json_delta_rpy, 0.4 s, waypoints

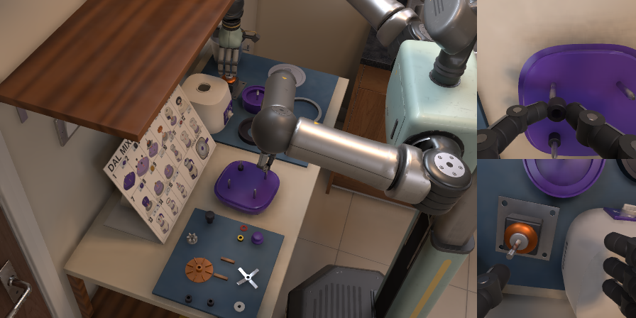R 593 -468 171, -1 -1 -100, 0 100 -1, 81, tips 0 -50 145, 23 49 146, 0 49 146, -23 49 146. L 422 -80 112, 0 0 -100, 39 92 0, 12, tips 0 16 145, 23 -79 145, 0 -14 146, -23 -84 142. Base. Camera 427 989 1291, 5 -67 -74, -99 -13 5

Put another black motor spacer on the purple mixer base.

{"right": {"position": {"x": 0.2, "y": 1.3, "z": 0.6}, "grip": 0.65, "thumb": {"thumb_x": 0.0, "thumb_y": -0.1, "thumb_z": 0.0}, "index": {"index_x": 0.0, "index_y": 0.2, "index_z": -0.6}, "middle": {"middle_x": 0.0, "middle_y": 0.2, "middle_z": -0.6}, "ring": {"ring_x": 0.0, "ring_y": 0.2, "ring_z": -0.6}}, "left": {"position": {"x": 1.6, "y": -3.2, "z": -0.7}, "rotation": {"roll": -0.3, "pitch": -0.2, "yaw": 0.0}, "grip": 0.00, "thumb": {"thumb_x": 0.0, "thumb_y": -7.5, "thumb_z": -2.6}, "index": {"index_x": 0.0, "index_y": 1.6, "index_z": 0.0}, "middle": {"middle_x": 0.0, "middle_y": 11.9, "middle_z": -5.0}, "ring": {"ring_x": 0.0, "ring_y": 2.3, "ring_z": 1.3}}}
